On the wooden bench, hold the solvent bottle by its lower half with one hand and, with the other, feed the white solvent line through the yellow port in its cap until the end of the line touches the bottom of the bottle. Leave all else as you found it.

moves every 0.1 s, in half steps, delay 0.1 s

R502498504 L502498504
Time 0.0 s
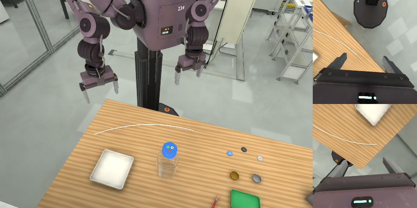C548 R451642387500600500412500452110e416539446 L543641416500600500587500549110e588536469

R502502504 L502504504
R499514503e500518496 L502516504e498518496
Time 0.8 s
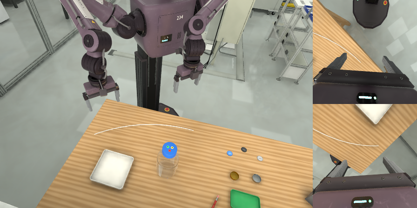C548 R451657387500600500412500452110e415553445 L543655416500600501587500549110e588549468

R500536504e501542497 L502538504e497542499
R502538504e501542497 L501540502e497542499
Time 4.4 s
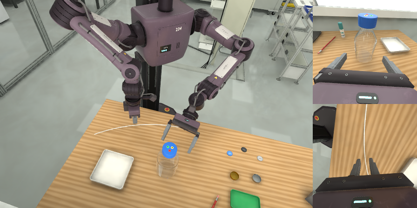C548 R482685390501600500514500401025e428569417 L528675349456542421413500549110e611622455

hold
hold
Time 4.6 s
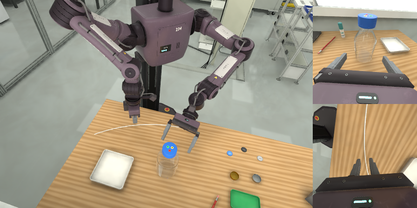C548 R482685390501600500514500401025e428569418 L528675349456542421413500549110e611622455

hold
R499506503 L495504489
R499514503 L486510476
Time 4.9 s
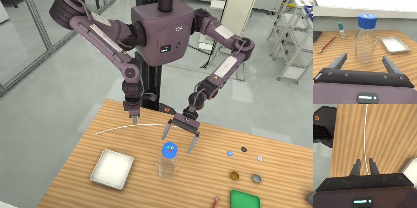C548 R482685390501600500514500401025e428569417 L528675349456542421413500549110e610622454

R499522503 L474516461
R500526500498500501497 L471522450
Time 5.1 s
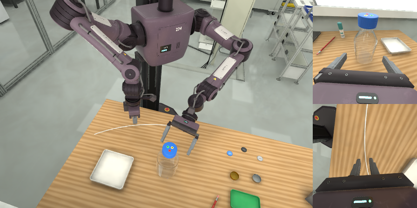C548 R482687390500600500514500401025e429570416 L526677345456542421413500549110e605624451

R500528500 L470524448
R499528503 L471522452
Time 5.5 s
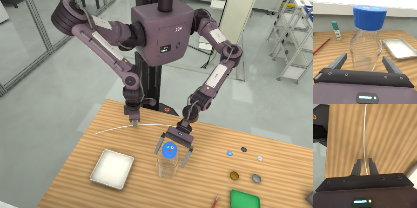C548 R482694390500600500514500401022e431573411 L519682333455542421413500549110e592628446

L493504490
hold
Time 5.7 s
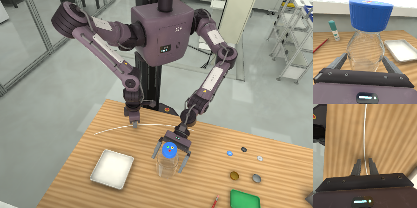C548 R482695390500600500514500401022e431573411 L518684330456542421413500549110e589629445

hold
R499498503
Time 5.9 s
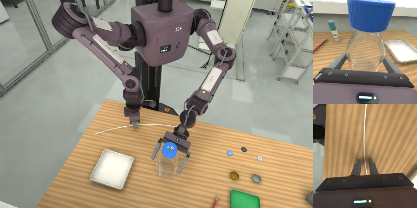C548 R482695390500600500514500401022e431573411 L518684330456542421413500549110e589629445

hold
R501502502
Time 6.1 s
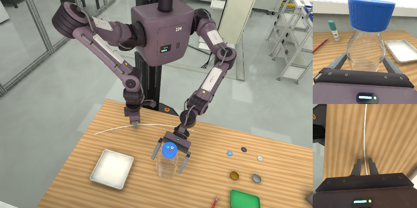C548 R482695390500600500514500401022e431573411 L518684330456542421413500549110e589629445

R501504502
R499506503
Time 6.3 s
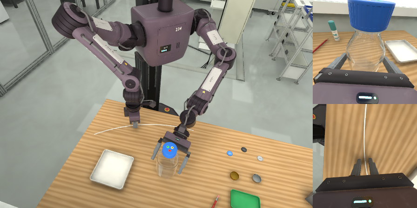C548 R482695390500600500514500401022e432574410 L518684330456542421413500549110e589629445

R500506504
R500506504
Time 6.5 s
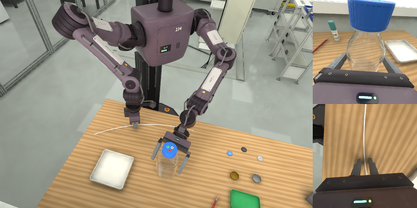C548 R482696390500600500514500401022e432574410 L518684330456542421413500549110e589629445

R501508502
R501498502
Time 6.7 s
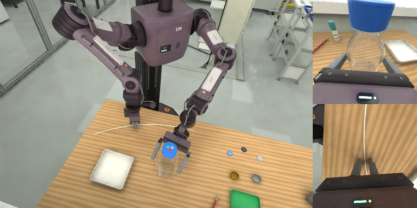C548 R482696390500600500514500401022e432574410 L518683330456542421413500549110e589629445

hold
hold
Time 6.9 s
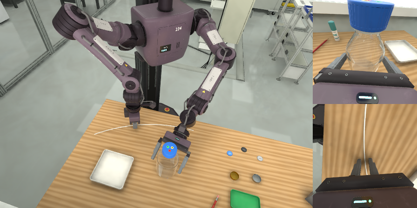C548 R482696390500600500514500401022e432574410 L518684330456542421413500549110e589629445

R500498504
hold
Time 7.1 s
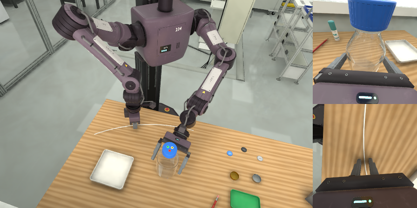C548 R482696390500600500514500401022e432574410 L518684330456542421413500549110e589629445

hold
R501498502500500500497
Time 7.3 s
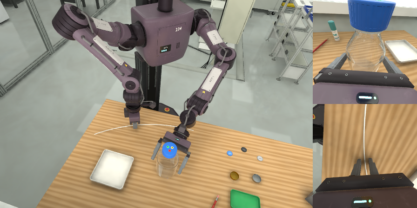C548 R482696390500600500514500401022e432574410 L518684330456542421413500549110e589629445

hold
hold
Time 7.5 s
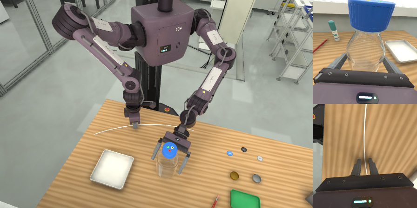C548 R482696390500600500514500401022e432574410 L518684330456542421413500549110e589629445

hold
hold
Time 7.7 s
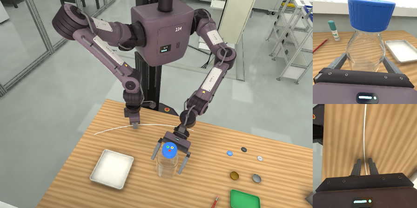C548 R482696390500600500514500401019e432574410 L518684330456542421413500549110e589629445

R500498504500500500497
hold
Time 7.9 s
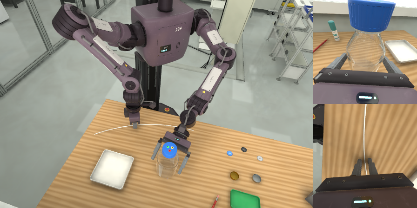C548 R482696390500600500514500401016e432574410 L518684330456542421413500549110e589629445

R501498502500500500497
hold
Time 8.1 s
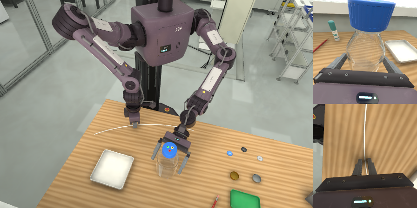C548 R482696390500600500514500401013e432574410 L518684330456542421413500549110e589629445

R501498502500500500497
hold
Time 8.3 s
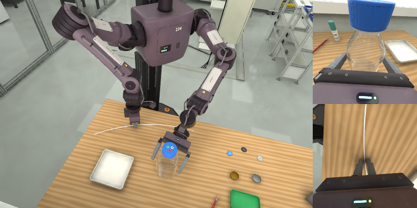C548 R482696390500600500514500401010e432574410 L518684330456542421413500549110e589629445

R500498504498500501497
hold
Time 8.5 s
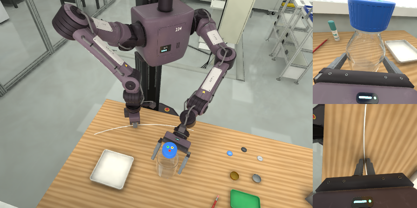C548 R482696390500600500514500401005e432574410 L518684330456542421413500549110e589629445

R501498502500500500497
hold
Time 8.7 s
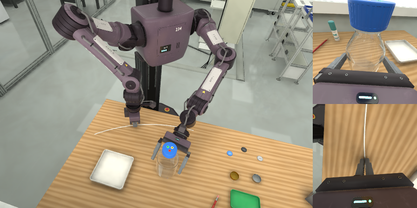C548 R482696390500600500514500401002e432574410 L518684330456542421413500549110e589629445

hold
hold
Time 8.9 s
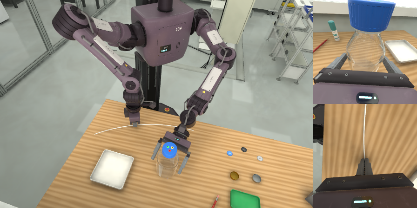C548 R482696390500600500514500401002e432574410 L518684330456542421413500549110e589629445

hold
R480486501500500500507 L500498504500500500460
R456470497 L502498504500500500460
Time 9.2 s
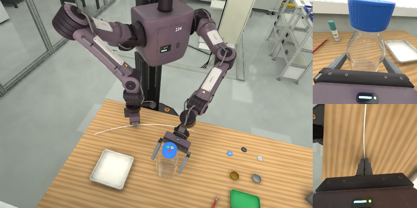C548 R480695390500600500514500401002e430574411 L518684330456542421413500549110e589629445

R434456493499500498500 L500496504500500500460
R417448490499500498500e454474579
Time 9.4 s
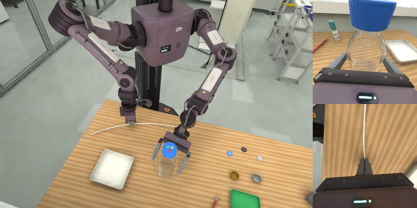C548 R473691389501600500514500401002e423573419 L518684330456542421413500549096e590629445

R412446490501500497500e469466582 L499496503500500500464
R412444490501500497500e481466579
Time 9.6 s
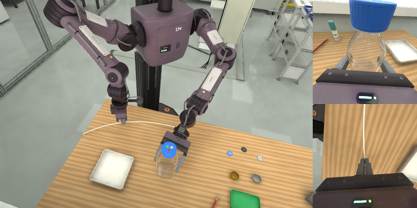C548 R464685387502600500514500401002e419569429 L518683330456543421413500549084e589629445

R416440488500502496500e478480578
R422434487501504493500e472496574
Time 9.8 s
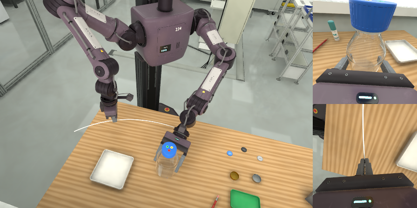C548 R454679385504600500514500401002e416566438 L518684330456542421413500549084e589629445

R437424489502506486500e469512567 L502498504
R454412489504506480500e470518557
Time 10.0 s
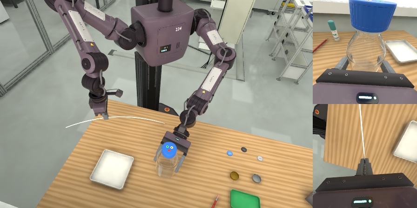C548 R447671384510600501512499401002e413567447 L518684330456542421413500549084e589629445

R479402488503508474500e477518543
R498398487504510471500e478522529
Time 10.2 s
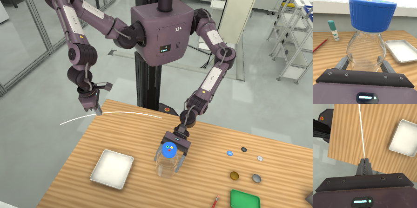C548 R444660382520598501509500400002e410569453 L518684330456542421413500549084e589629445

R513396485503512470500e480524514
R522396482501514466500
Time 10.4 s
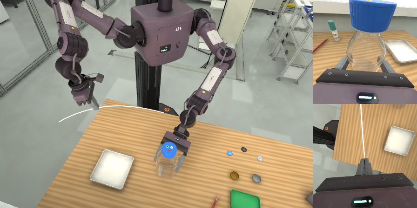C548 R445649380531595501504500400002e408572456 L518684330456542421413500549084e589629445

R534400479499516467500
R545406478500518469500
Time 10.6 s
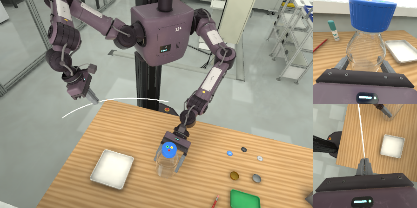C548 R448638378543590499498499400002e407573457 L518684330456542421413500549084e589629445

R557414471498520470500
R564424466496520469500
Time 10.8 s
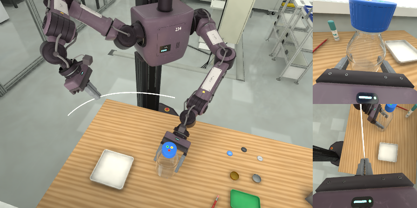C548 R454628375553585495490500400002e405576456 L518684330456542421413500549084e589629445

R571432463494522470500
R578436459495524471500
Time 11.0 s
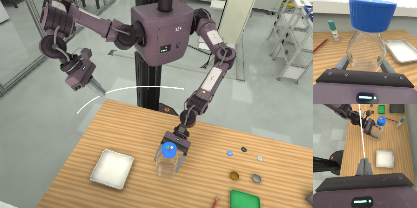C548 R462621370561578489482500402002e401583454 L518684330456542421413500549084e589629445

R583438456493524472500
R583442456491524473500
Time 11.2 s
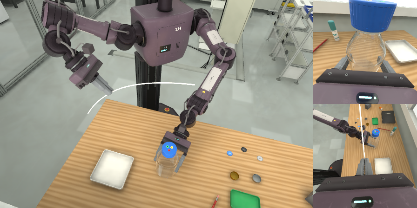C548 R471614365568571481473500404002e399590449 L518684330456542421413500549084e590629445

R584442454489526474500
R584444454488526475500
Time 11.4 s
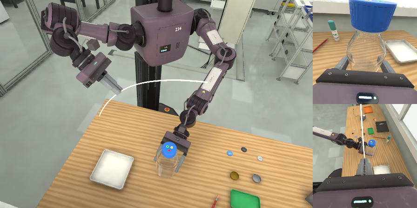C548 R480608360572564472464500407002e398596443 L518684330456542421413500549084e590629445

R586450453488522477500e507526447
R585454451488520477500e514518444
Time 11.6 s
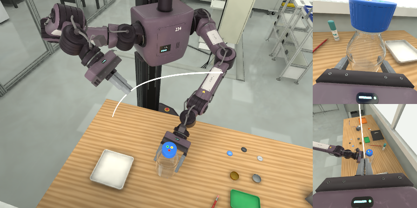C548 R489602355575556464456500410002e399599437 L518684330456542421413500549084e589629445

R579466452488516479500e520518441
R570476456489512483500e518496460
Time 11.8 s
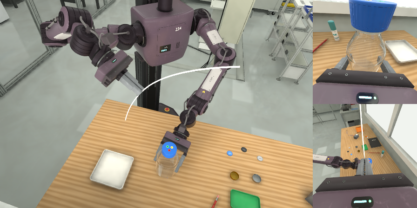C548 R498598349576548457451500413002e401600431 L518684330456542421413500549084e589629445

R567484455490510485500e519456484
R575488454488508486500e529426490
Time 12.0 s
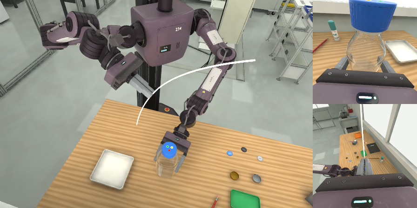C548 R505596344577542452447501415002e403596429 L518684330456542421413500549084e590629445

R581492451488504484500e539428479
R579496452488502486500
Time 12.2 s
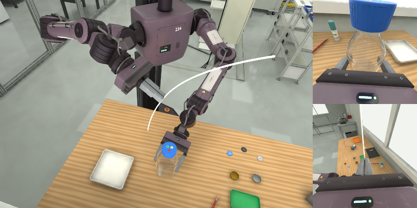C548 R514595339579536449446501416002e407587428 L518684330456542421413500549084e589629445

R569500459489500487500
R553502471491500491500
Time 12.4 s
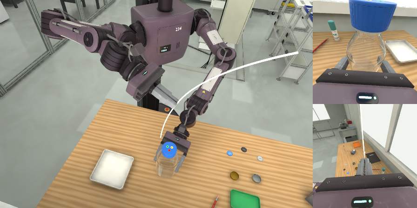C548 R522595334580530448445500416002e412583423 L518684330456542421413500549084e589629445

R534502483495500494500
R518502496
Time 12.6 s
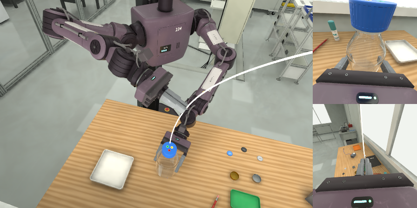C548 R526595331581527447445501416002e415582421 L518684330456542421413500549084e590629445

R505500502
hold
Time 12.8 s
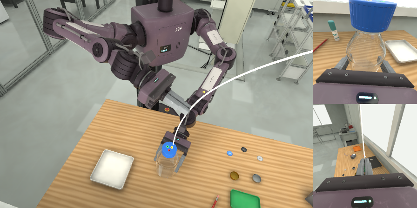C548 R527595331581526447445500416002e415581421 L518684330456542421413500549084e590629445

hold
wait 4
R500502504
